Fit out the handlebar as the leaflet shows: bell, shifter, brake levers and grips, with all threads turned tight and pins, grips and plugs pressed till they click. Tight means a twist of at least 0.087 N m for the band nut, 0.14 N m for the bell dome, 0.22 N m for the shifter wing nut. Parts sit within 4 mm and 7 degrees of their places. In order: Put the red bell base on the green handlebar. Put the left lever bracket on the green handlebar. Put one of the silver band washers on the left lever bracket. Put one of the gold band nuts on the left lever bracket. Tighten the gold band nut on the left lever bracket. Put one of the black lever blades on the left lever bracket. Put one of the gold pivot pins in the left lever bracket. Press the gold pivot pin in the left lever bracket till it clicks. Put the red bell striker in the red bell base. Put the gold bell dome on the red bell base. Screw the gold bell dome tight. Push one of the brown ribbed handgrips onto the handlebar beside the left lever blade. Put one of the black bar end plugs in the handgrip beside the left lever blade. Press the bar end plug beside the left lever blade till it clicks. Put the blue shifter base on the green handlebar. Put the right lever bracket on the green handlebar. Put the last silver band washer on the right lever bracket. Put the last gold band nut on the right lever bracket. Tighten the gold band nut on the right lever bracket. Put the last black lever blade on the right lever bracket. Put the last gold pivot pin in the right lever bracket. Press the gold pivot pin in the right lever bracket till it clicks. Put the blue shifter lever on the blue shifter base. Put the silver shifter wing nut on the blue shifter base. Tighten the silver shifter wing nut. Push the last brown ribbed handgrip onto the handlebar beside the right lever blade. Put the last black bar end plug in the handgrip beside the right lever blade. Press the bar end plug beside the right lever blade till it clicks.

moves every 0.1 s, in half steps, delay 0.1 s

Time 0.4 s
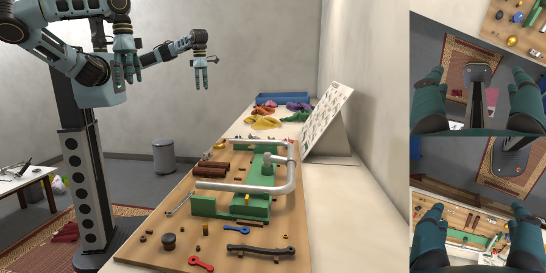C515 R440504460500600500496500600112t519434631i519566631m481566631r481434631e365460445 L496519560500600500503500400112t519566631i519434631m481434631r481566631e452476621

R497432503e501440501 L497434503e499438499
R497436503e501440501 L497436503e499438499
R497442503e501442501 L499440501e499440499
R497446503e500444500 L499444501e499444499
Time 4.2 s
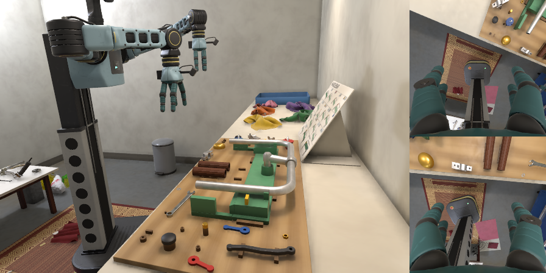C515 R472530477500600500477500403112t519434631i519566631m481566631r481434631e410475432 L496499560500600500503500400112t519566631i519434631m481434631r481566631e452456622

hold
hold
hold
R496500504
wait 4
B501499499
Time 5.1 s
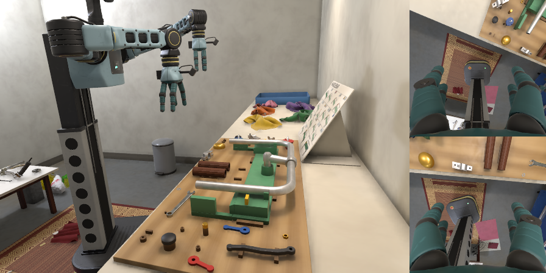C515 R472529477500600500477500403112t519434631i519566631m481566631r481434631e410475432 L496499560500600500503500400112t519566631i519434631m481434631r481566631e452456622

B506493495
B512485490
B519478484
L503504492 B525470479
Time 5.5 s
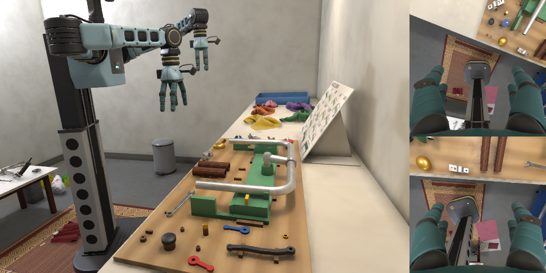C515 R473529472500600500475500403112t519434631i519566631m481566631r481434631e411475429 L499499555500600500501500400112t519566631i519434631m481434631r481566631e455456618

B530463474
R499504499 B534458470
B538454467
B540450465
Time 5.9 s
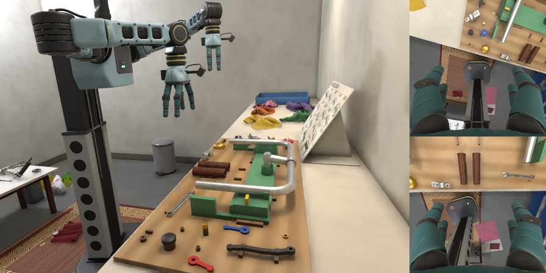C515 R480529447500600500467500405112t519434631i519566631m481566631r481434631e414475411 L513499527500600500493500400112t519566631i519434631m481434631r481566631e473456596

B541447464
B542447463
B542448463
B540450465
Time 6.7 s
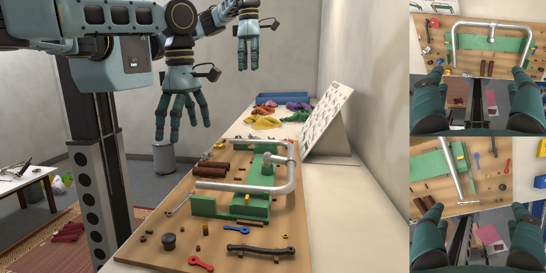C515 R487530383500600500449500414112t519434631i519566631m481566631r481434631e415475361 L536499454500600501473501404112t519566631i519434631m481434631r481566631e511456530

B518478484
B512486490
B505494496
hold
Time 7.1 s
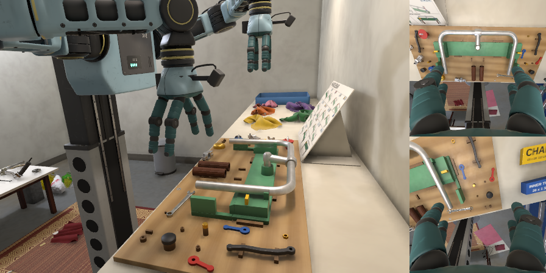C515 R488530369500600501445500416112t519434631i519566631m481566631r481434631e415475349 L540500438500600501469501405112t519566631i519434631m481434631r481566631e519456516

hold
R499502499
hold
hold
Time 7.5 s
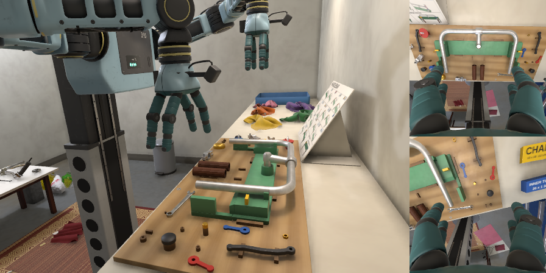C515 R487529371500600500445500416112t519434631i519566631m481566631r481434631e415475349 L539499440500600500469500405112t519566631i519434631m481434631r481566631e519456516

hold
hold
hold
hold
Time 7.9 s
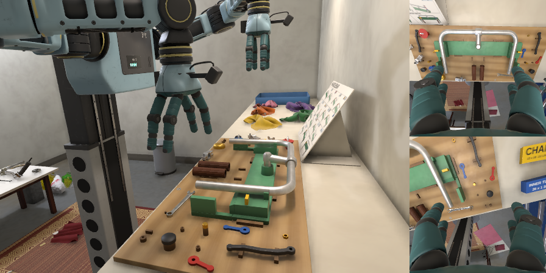C515 R487529370500600500445500416112t519434631i519566631m481566631r481434631e415475349 L539499440500600500469500405112t519566631i519434631m481434631r481566631e519456516

hold
R498518491 L505512514500506500500t500495500i500505500m500505500r500495500
R494538481 L513522529500514500500t500488500i500512500m500512500r500488500
R492568464 L527540554500526500500t500488500i500512500m500512500r500488500
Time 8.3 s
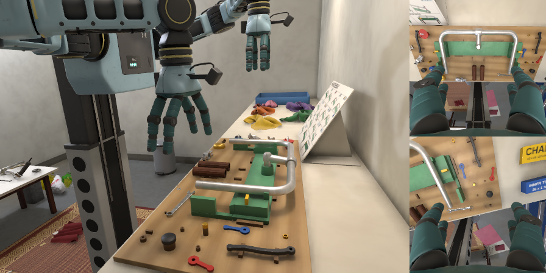C515 R487531369500600500445500416112t519434631i519566631m481566631r481434631e415475349 L540500440500600500467501405110t519563631i519437631m481437631r481563631e519456516

R491590451 L541556571500538500500t500489500i500511500m500511500r500489500
R489590450 L553570587500546500500t500489500i500511500m500511500r500489500
R491576457 L558580596500552500500t500489500i500511500m500511500r500489500
R491548473 L559582600500554500500t500489500i500511500m500511500r500489500
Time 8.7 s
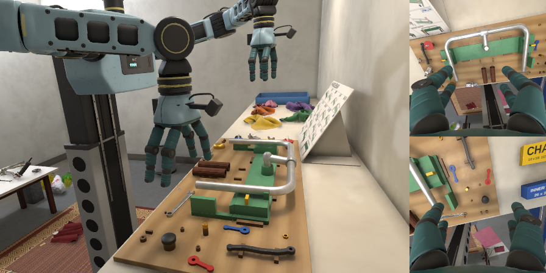C515 R486544362499600501445500416112t519434631i519566631m481566631r481434631e413477349 L546509451500600500449500414080t519547631i519451631m481451631r481549631e521460524

L558582602500554500500t500489500i500511500m500511500r500489500
L559584603500554500500t500489500i500511500m500511500r500489500
L561584602500554500500t500495500i500511500m500511500r500489500
R500502503 L561584602500556500500t500495500i500505500m500505500r500495500
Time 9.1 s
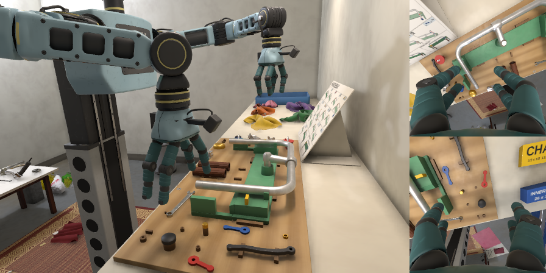C515 R485548359500600500445500416112t519434631i519566631m481566631r481434631e412478349 L556522466500600500426500433054t519534631i519464632m481464632r481536631e523467536

L561584599500556500500t500499500i500501500m500501500r500499500
L561584602500556500500t500491499i500511498m500511498r500489498
L561584602500556500500t500499499i500502499m500502499r500498499
L561584602499556499500t500492498i500513497m500513497r500487497
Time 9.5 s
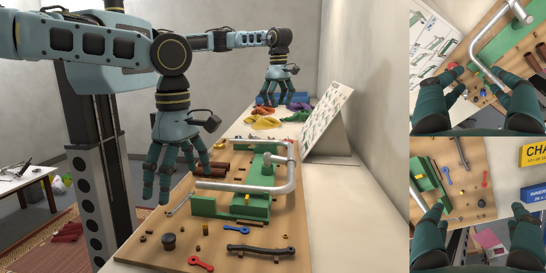C515 R485548359500600500445500416112t519434631i519566631m481566631r481434631e412478349 L566535481499600500409499458040t519528631i519472631m481472631r481529631e522473545

L561584602500556497500t500503500i500497500m500497500r500502500
L561584602500554497500t500503501
L559584597500554497500t500504501
L553588587500548500500i500497501m500497501
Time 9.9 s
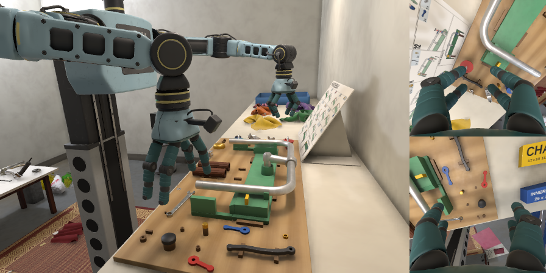C515 R485548359500600500445500416112t519434631i519566631m481566631r481434631e412478349 L576548497499600500401499487042t519529631i519472630m481472630r481528630e520479550

L542590573500540500500
L529580549501526499500
L516564529500514497500
L506542513
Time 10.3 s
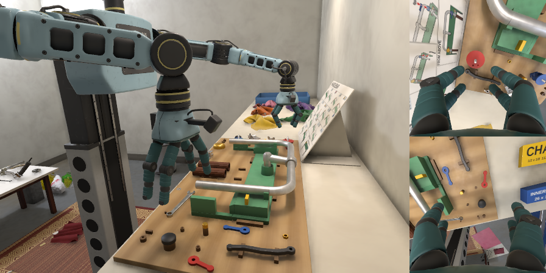C515 R485548359500600500445500416112t519434631i519566631m481566631r481434631e412478349 L583561508499600500400499508044t519530631i519470631m481470631r481529631e520485548

hold
hold
hold
hold
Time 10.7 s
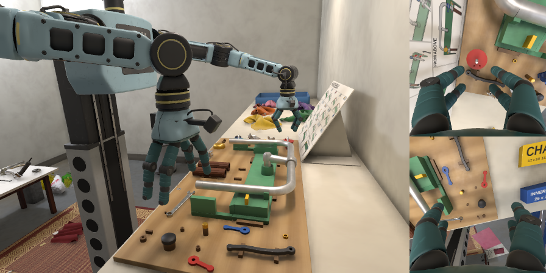C515 R485548359500600500445500416112t519434631i519566631m481566631r481434631e412478349 L583565509500600500400500509044t519530631i519470631m481470631r481529631e520488547

hold
hold
hold
L498502504
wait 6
L499508496
L499516490
L498528480500498500500
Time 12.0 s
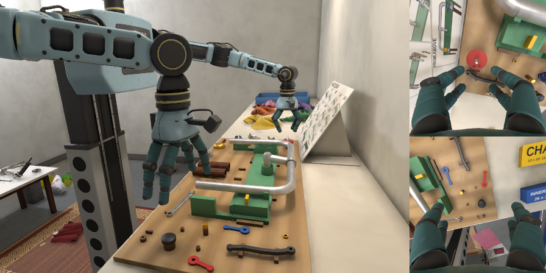C515 R485548359500600500445500416112t519434631i519566631m481566631r481434631e412478349 L583565509500600500400500509044t519530631i519470631m481470631r481529631e520488547

L500536473500496500500
L501540475
L500540479500496500500
L499538487
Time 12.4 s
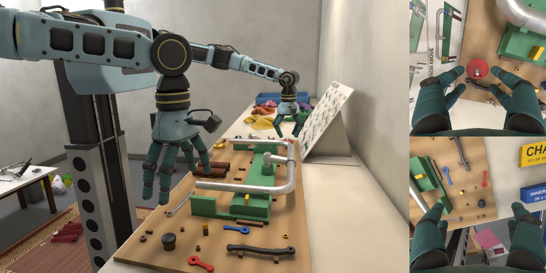C515 R485548359500600500445500416112t519434631i519566631m481566631r481434631e412478349 L583570504500600500400499508044t519530631i519470631m481470631r481529631e520491543

L499534496
L499528501
L499522501
hold
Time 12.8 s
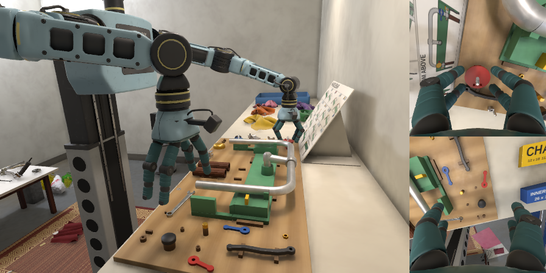C515 R485548359500600500445500416112t519434631i519566631m481566631r481434631e412478349 L583576503499600500400499507044t519530631i519470631m481470631r481529631e520494539

hold
hold
hold
Lt500494500i500506500m500506500r500495501
Lt500499500i500502500m500502500r500499501
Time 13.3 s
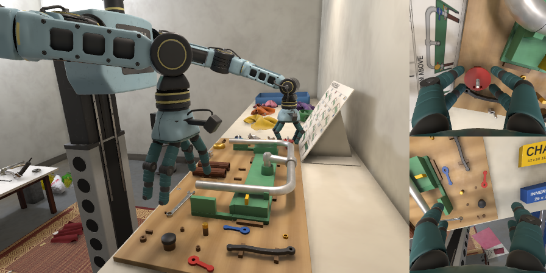C515 R485548359500600500445500416112t519434631i519566631m481566631r481434631e412478349 L583577503500600500400500507044t519530631i519470631m481470631r481529631e520494538

Lt500495499i500508498m500508498r500493499
Lt500495500i500505500m500505500r500495500
Li500505500m500505500r500495500
Lt500501500i500499500m500499500r500500501
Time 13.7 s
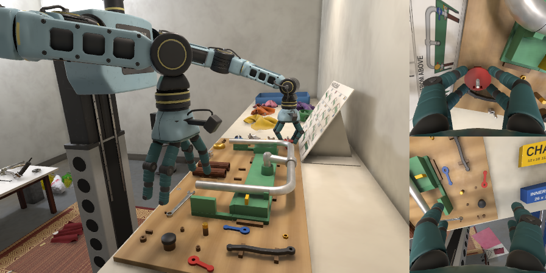C515 R485548359500600500445500416112t519434631i519566631m481566631r481434631e412478349 L583577503500600500400500507033t519524631i519475631m481476631r481524631e520494538

Lt500498499i500505499m500505499r500495499
Lt500494498i500511497m500510497r500490497
hold
Lt500497499i500506498m500505498r500494498
Lm500504499
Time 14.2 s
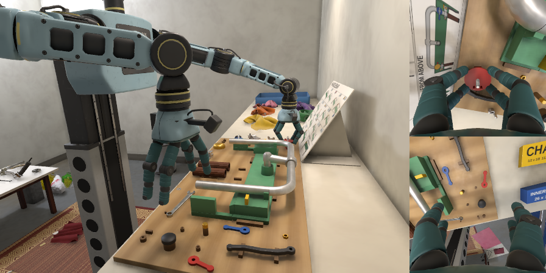C515 R485548359500600500445500416112t519434631i519566631m481566631r481434631e412478349 L583577503500600500400500507031t519524630i519476631m481477630r481523631e520494538

hold
Lm500505499
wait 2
L500498503
L497492503499498499500
L491478502500490500500
L482464501500478500500
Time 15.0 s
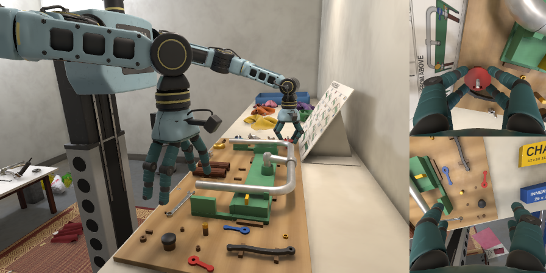C515 R485548359500600500445500416112t519434631i519566631m481566631r481434631e412478349 L583576503500600500400500507032t519524630i519476630m481477630r481523631e520494538

L465446500500456503500e502456544
L446430500501432504500
L429416500503414506500t500496500i500507499m500506499
L418412499504402507500t500496499i500508498m500507498r500492498
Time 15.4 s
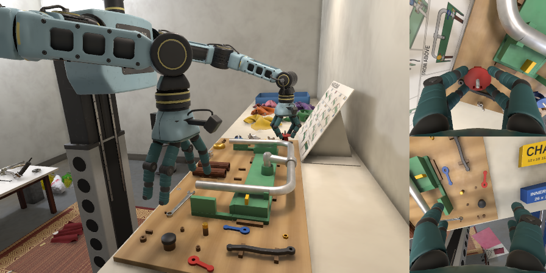C515 R485548359500600500445500416112t519434631i519566631m481566631r481434631e412478349 L579569503499600500401500487032t519524630i519476630m481477630r481523631e520488546

L415416499505396506500t500495499i500509498m500508498
L412428499505392506500r500491498
L412448499507392507500
L412468499507392507500
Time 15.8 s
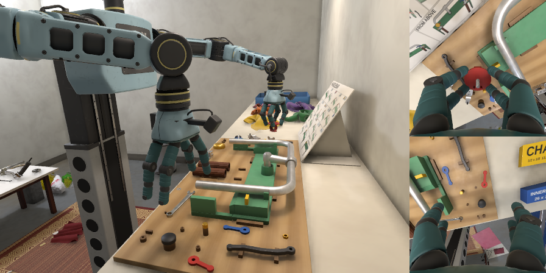C515 R485548359500600500445500416112t519434631i519566631m481566631r481434631e412478349 L566555502497600502422499437031t519524631i519477631m481477630r481523631e517481558

L412484499508392506500
L412494499510392505500
L412498499511392506500
L412500499511392506500e494494511
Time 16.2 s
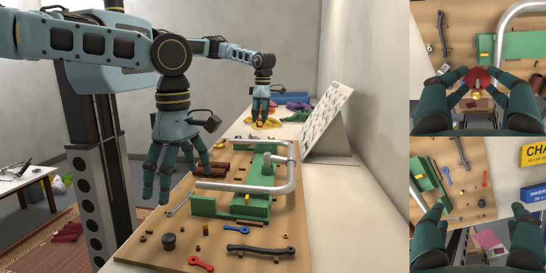C515 R485548359500600500445500416112t519434631i519566631m481566631r481434631e412478349 L552551502493600502470500405031t519524631i519477631m481477630r481523631e514479564

L414502498513392505500e495490510
L414502498514392503500
L414502498514392503500
L415504499514392503500
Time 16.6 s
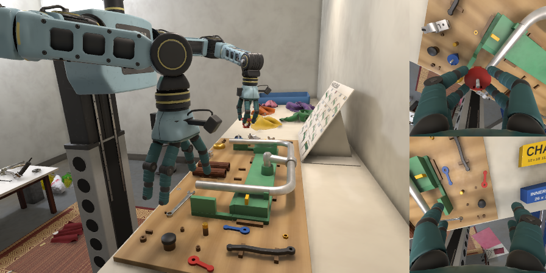C515 R485548359500600500445500416112t519434631i519566631m481566631r481434631e412478349 L539551501490599504528507404031t519524631i519477631m481477630r481523631e512478568

L416514501514396503500
L421530499515404502500
L431556498514416503500
L442576499513430502500
